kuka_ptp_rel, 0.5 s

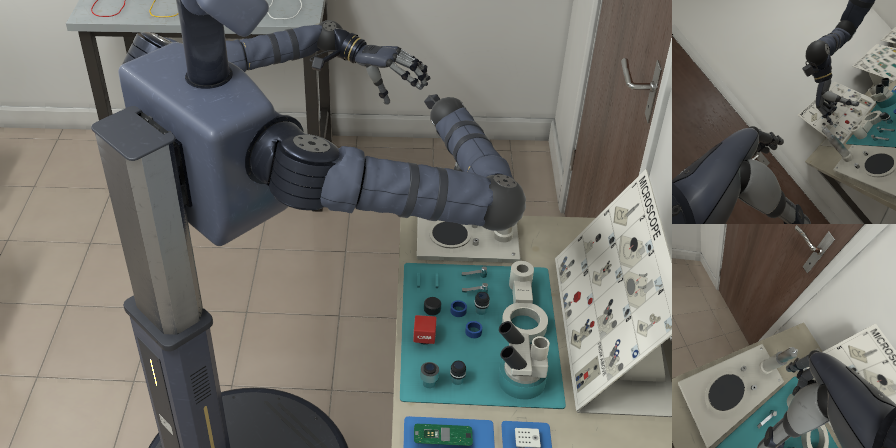R joints 72 43 -87 105 48 -83 85, 543 -188 970, -17 3 -98, 92 -35 -17, 71, tips 15 -13 123, 15 103 125, 6 43 74, -10 40 66, -22 39 59. L joints 48 36 -48 70 128 -52 -81, 629 108 1031, 22 -61 -76, -19 74 -65, 96, tips 15 12 123, 21 -106 124, 4 -106 125, -13 -107 122, -28 -104 102. Torso joints 792. Base. Camera -678 -1184 2255, 48 57 -66, 75 -66 -3

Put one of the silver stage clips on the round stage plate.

R: PTP_REL {A1 -1.48, A2 7.34, A3 -2.95, A4 5.05, A5 -5.74, A6 9.40, A7 -12.76}
R: GRIP(47.7)
R: SET_thumb({thumb_x -0.1, thumb_y 15.8, thumb_z 1.9})
R: SET_index({index_x -0.1, index_y -19.1, index_z 1.6})
L: PTP_REL {A1 0.00, A2 -0.02, A3 0.04, A4 -0.11, A5 0.04, A6 -0.08, A7 -0.07}
